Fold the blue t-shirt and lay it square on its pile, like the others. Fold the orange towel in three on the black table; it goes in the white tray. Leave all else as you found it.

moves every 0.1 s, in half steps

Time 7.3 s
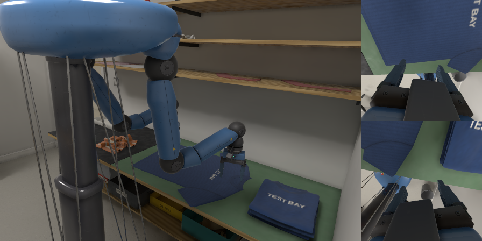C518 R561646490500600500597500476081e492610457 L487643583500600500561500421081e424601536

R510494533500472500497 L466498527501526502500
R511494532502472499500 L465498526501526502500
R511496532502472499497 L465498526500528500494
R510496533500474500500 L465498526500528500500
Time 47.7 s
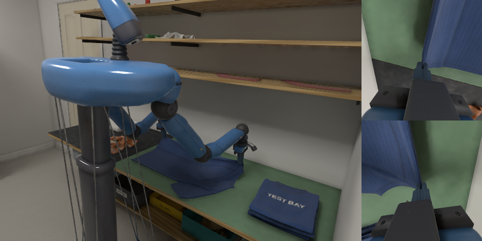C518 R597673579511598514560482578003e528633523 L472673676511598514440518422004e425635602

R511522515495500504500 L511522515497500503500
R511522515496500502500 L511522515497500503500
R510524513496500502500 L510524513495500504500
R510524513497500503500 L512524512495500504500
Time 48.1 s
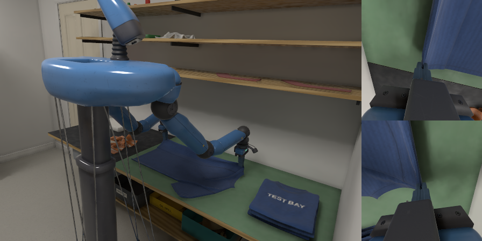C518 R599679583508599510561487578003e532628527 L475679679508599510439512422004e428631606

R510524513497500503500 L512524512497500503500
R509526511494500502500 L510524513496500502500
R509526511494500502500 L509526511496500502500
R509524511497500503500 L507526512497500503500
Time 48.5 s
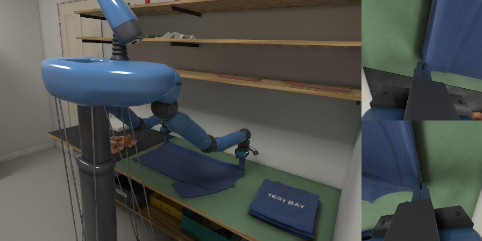C518 R602685586505600507561491579003e536622531 L477685682506600507439509421004e431626610

R509524511497500503500 L507524512497500503500
R508522509496500502500 L508522509496500502500
R508518508496500502500 L508520508496500502500
R504516505 L504516505
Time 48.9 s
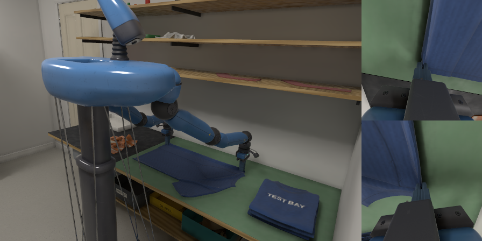C518 R603690588503600504561494579003e541613536 L479690684504600504439506421004e434619615

hold
R500502500 L500500500
hold
hold
hold
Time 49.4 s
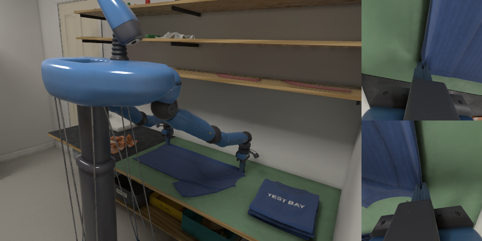C518 R604691588504600504561494579003e541611536 L479691684504600504439506421004e435618615

hold
L500500500
hold
L503500501
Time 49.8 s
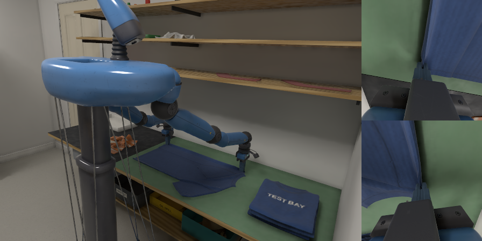C518 R604691588504600504561494579003e541611536 L479691685504600504439506421004e435617615

hold
L500500500
hold
R501500502500500500510 L500500500500500500510
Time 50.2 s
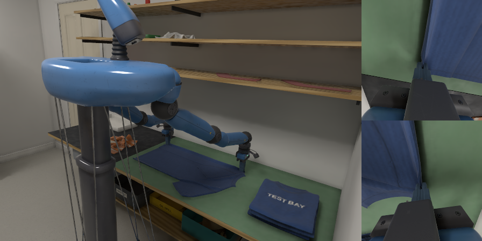C518 R604691588504600504561494579003e541611536 L479691685504600504439506421004e435617616

R504498505502500499506 L502500504502500499505
R505498507504500498512 L505500507504500498511
R505498507503500497500 L505500507
R505498507503500497509 L505498507503500497515
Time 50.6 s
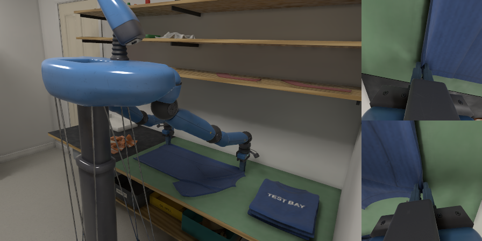C518 R605690589505600506561492579015e542611537 L480691686505600506439508421016e436616616

R505498507503500497500 L505496507
R504498505504500498508 L504498505504500498508
R503496503504500498500 L504496505504500498500
R503494503503500497500 L502494504503500497500
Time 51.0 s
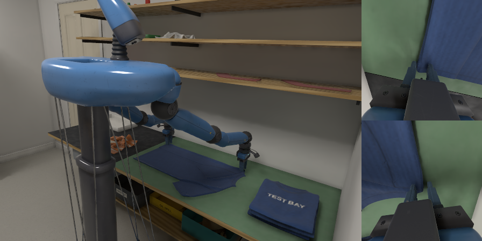C518 R606690590507599509561489579030e542611536 L481690687507599509439511422030e435617616

R502492504 L502490504503500497500
R501484502502500499500 L501484502
R501474502502500499500 L501474502502500499500
R500466500502500499503 L501466502502500499503
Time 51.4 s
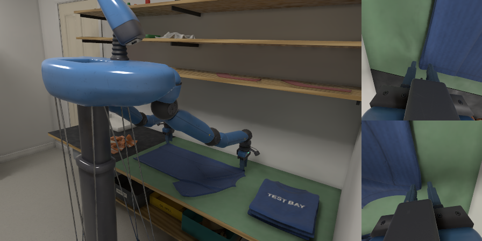C518 R606686591508599510561487578030e540614535 L482686688508599510439513422030e434619615

R500458500502500499500 L502460499
R500466500 L502466499502500499500
L499484498
hold
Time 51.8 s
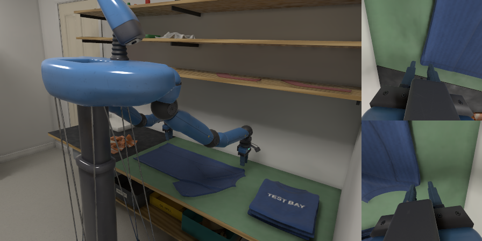C518 R606680591508599511561486578033e539616534 L482680688509599511439514422033e434620613

hold
hold
hold
hold
R499494498 L500494500
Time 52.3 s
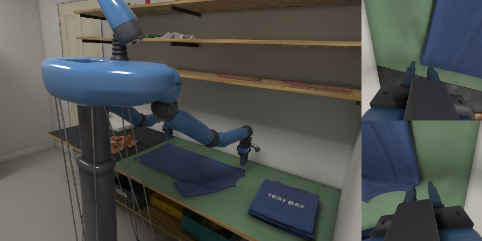C518 R606680591508599511561486578033e539616534 L482680688509599511439514422033e434620614

R500482500e497486499 L500482500e501480502
R500466500e499468498 L500466500e501464502
R500452500e499460498 L500452500e501458502
R497450499e497464499 L497450499e500460500
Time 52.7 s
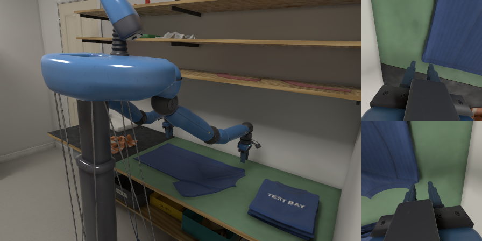C518 R606675591508599511561486578033e539610534 L482675688509599511439514422033e434614614

R499456498e497462499 L497456499e500460500
R499462498e500462500 L499462498e500460500
R500466500e500462500 L500466500e500460500
R500476500e500464500 L500476500e501462502
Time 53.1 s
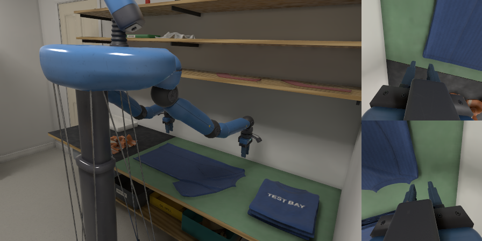C518 R606664591508599511561486578033e539601534 L482664688509599511439514422033e434605614

hold
hold
hold
hold
